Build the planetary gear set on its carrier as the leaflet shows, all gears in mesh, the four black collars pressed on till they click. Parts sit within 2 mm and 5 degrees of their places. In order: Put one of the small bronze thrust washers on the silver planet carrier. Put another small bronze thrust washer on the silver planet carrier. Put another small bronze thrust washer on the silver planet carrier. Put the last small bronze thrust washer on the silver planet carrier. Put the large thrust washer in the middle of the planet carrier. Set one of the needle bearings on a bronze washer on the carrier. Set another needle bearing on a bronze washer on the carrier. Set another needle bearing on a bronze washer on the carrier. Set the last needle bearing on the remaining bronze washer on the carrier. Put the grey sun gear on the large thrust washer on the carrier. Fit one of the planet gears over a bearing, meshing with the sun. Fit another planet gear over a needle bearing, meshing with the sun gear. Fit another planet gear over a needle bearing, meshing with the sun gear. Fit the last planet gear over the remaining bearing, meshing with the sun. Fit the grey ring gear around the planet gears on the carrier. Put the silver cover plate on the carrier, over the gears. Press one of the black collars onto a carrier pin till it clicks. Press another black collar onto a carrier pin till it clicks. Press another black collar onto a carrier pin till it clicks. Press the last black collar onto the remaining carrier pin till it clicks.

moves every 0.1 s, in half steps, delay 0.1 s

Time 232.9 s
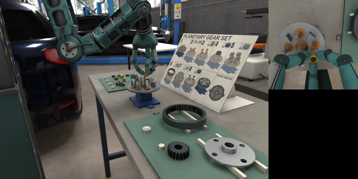C519 R506544434500600500472501404014t500486652i513508652m486508652e442516417

hold
hold
hold
R502502501
R502506501
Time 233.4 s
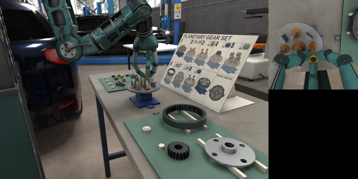C519 R506546433500600500472500404014t500486652i513508652m486508652e441516417

R501512503
R501516503
R500518500
R500518500
R500518500
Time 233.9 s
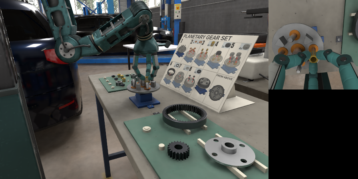C519 R506550433500600500472500404014t500486652i513508652m486508652e440516417

R500518500
R500516500
R500512500
hold
R500502500
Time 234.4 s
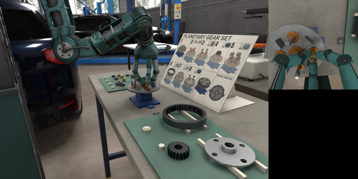C519 R506553433500600500472500404014t500486652i513508652m486508652e439516417

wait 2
Rt500506497i492496496m508495496
Rt500499500i499500500m501500500
Ri501500500m499500500
Rt500499500i501501500m499501500
Rt500498500i502501500m498501500
Rt500497500m498501500
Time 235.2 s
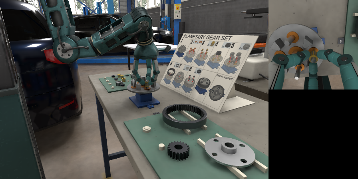C519 R506554433500600500472500404018t500483652i515509652m484509653e439516417

Rt500496500i503502500m497502500
hold
Rt500498500
hold
R499492502t500499500
R498478506500498500500
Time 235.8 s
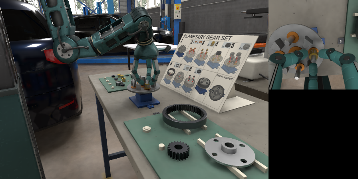C519 R507554433500600500472500404026t500479652i518511652m482511652e439516417

R492460521500492500500
R484444548500484500500
R476444570500476500500
R472456586502470501500
R469470595501466503500
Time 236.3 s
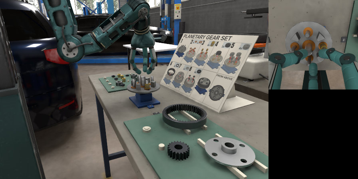C519 R503543442501600499483500401026t500478653i519511653m481511652e442516418

R467478599501466503500
R465488598500466500500
R465494598502464501500
R465500600502464501500
R466504601502466501500
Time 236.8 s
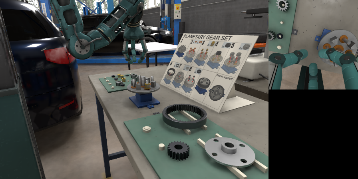C519 R494538468501600499515499401026t500478653i519511653m481511652e447515425

R467510599502466501500
R467516599502466501500
R468524597502464501500
R469530595502464501500
R470540591502466501500
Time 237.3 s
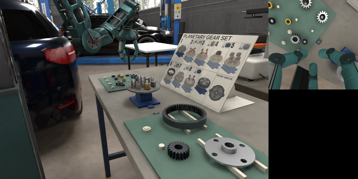C519 R485541494501600499545499411026t500478653i519511653m481511652e451512437

R472552586502466501500
R477562573502468501500
R483572556502474501500
R489568534502484501500
R496550516503492499500
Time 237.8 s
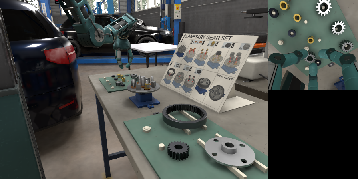C519 R478555515500600499569499428026t500478653i519511652m481511652e453507449

R500528504
R500512500
hold
hold
hold
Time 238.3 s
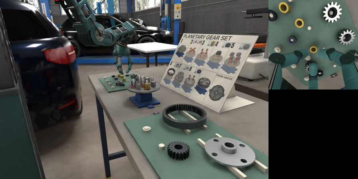C519 R477562517500600500572500431026t500478653i519511652m481511652e453507450

R502512501
R503524499
R503534499
R502536501
R501532503
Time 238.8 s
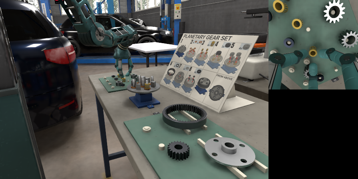C519 R477568517500600500572500430026t500478653i519511652m481511652e453507450

R500526500
R500514500
hold
R500500500
hold
Rt500503500i498499500m502499500
Rt500505500i496497500m504498500
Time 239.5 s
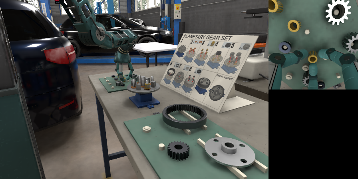C519 R478573517500600500572500430026t500478653i519511652m481511652e453506451

Rt500505500m504497500
Rt500505500i495497500m504497500
Rt500505500i495497500m505497500
Rt500501499i499499499m501499499
Rt500505497i493496496m507496496
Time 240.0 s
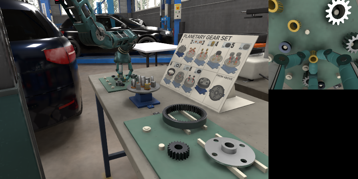C519 R478572517501600500572500430016t500484653i514508653m485509653e453506451

Rt500510494i487492492m513492492
R500498500t500513493i483490490m517490490
R502486494i484491491
R503470486500504500500m516491491
R511452466500516500500t500512495
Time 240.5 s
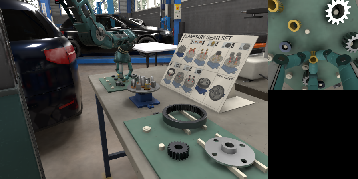C519 R478571517500600500572500431014t500485652i513508652m486508652e453507451

R519444443500526500500
R525446428500534500500
R526452420499536502500
R527458418499536502500
R527462418498536499500
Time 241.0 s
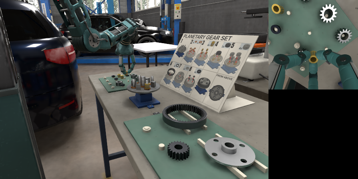C519 R483558502500600501554500416014t500485652i513508652m486508652e449512438

R527466416498538499500
R528470414497538501500
R528472414497536501500
R530474415498536499500
R530476413498536499500
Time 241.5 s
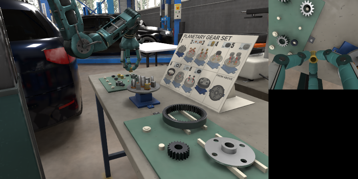C519 R490549480500600501523501403014t500485652i513508652m486508652e444515427

R530480413498536499500
R527486416498532499500
R526492420498526499500
R520502441498516499500
R513510466498508499500
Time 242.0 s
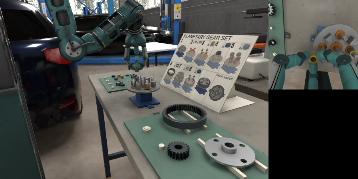C519 R497544458500600501492501400014t500485652i513508652m486508652e440516420

R505510487
hold
hold
hold
R502502501
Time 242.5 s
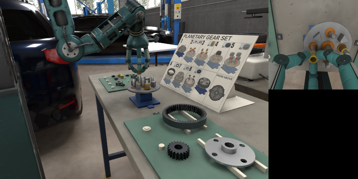C519 R499546453500600500489500401014t500485652i513508652m486508652e439516420

R504506501
R504510501
R502516501
R500520500
R500520500
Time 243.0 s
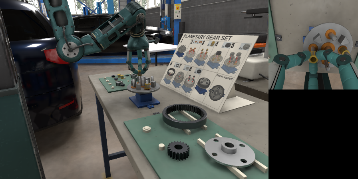C519 R500548453500600500489500401014t500485652i513508652m486508652e439516420

R500518500
R500518500
R502516501
R502512501
hold
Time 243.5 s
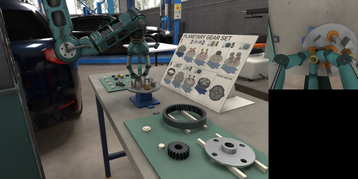C519 R499553453500600500489500401014t500485652i513508652m486508652e437516419

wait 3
Rt500509495i488493493m512493493
Rt500503499i496498498m504498498
Rt500499500i501500500m499500500
Rt500499500i501501500
R500502500t500498500i501501500m499501500
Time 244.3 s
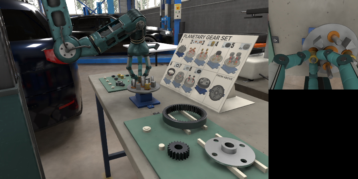C519 R499553453500600500489500401017t500484653i514508652m485509653e437516419

Rt500498500i502501500m499501500
Rt500495500i504502500m497502500
Rm497502500
hold
hold
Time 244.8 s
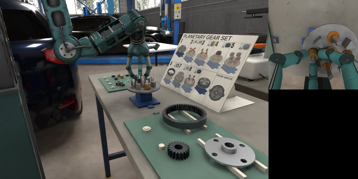C519 R500554453501600500489500401025t500479652i518510652m481511653e437516419

R499496502
R498482506
R495464513500498500500
R487450540500494500500
R478444569500492500500
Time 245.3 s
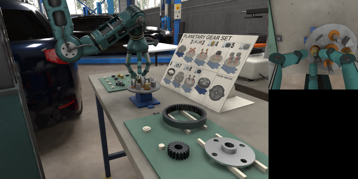C519 R499548456501600500490500401027t500478652i519511652m481511653e438516419

R471452588501490503500
R468464597501488503500
R466476601500486500500
R466484603500486500500
R463490604502486501500
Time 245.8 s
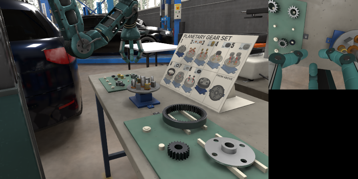C519 R491538480501600499501499400027t500478652i519511652m481511653e445515427

R463494604502486501500
R465500604502486501500
R466506603502486501500
R466510603502486501500
R466514603502486501500
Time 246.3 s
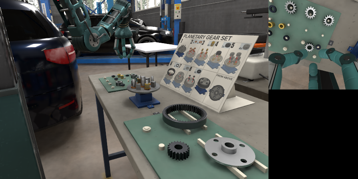C519 R481538507500600499514499401027t500478652i519511652m481511653e449511441

R466522601502486501500
R467530599503486499500
R470538596503486499500
R473548590502488501500
R476562576502490501500
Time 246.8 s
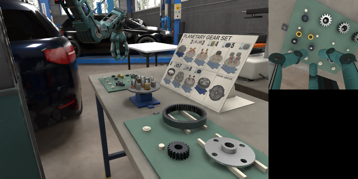C519 R472546534500600499526499404027t500478652i519511652m481511653e450504458

R483570558503492499500
R490560533504494500500
R498542512
R503522499
hold
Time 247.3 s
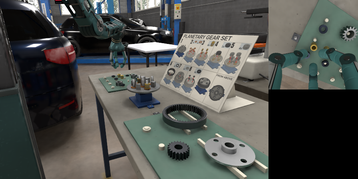C519 R468560545500600500532500405027t500478652i519511652m481511653e450498467

hold
R500500500500500500500
R500504500
R502514501
R502526501
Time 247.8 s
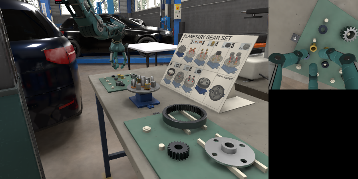C519 R468561545500600500532500405027t500478652i519511652m481511653e450498466

R502538501
R500546500
R500542500
R500532500
R500518500
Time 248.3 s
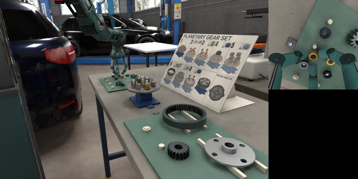C519 R468571545500600500532500405027t500478652i519511652m481511653e451497468

hold
hold
Rt500503500i498499500m503498500
Rt500505500i496498500m505497500
R500498500t500505500i496498500
Rt500505500i496497500m505497500
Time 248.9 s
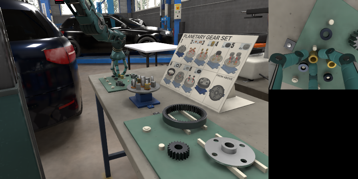C519 R468573545500600500532500405023t500481652i517510653m483510653e451496469

Rt500505500i495497500m505497500
Rt500502499i497498498m503498498
Rt500507496i491495494m509495494
Rt500511493i485491490m515491490
R500498500t500513493i484491490m517490490
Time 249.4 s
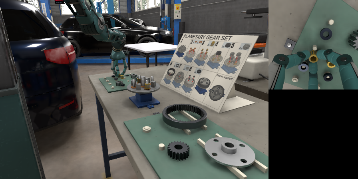C519 R468572545500600500532500405016t500484653i514508652m486508653e451496469

R500484500i485491491m516491491
R502468494
R506454472500504500500i485491492
R512446445500510500500
R517448421500518500500
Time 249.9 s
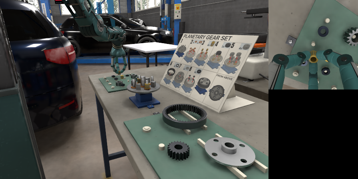C519 R469566543500600500531500405014t500485652i514508651m487508652e450499465

R520456407498526499500
R522466401497530501500
R523470400497532501500
R525474400498532499500
R523476400498530499500
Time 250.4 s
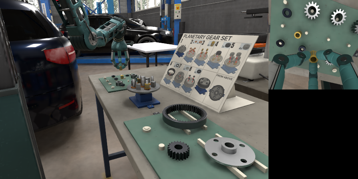C519 R474555519500600501508501400014t500485652i514508652m487508652e445511444

R523478400497530501500
R523480398497530501500
R523482398498530499500
R523482398498532499500
R523484398497532501500
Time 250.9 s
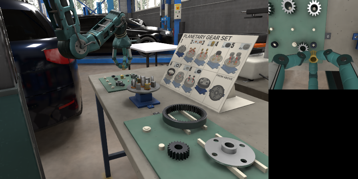C519 R480549492500600501481501402014t500485652i514508652m487508652e438516427

R523486398497530501500
R525488398498530499500
R526488397498530499500
R524490396498530499500
R523494398498530499500
